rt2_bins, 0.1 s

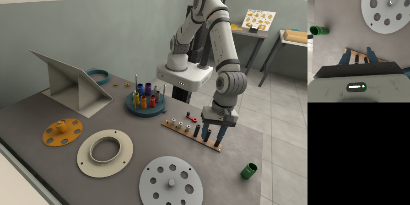R 550 436 121, 13 6 -99, 50 -87 1, 49. Base. Camera 989 458 578, -64 -44 -63, -60 80 5

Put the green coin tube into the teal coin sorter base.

0 128 147 126 129 129 141 140 128 128 128
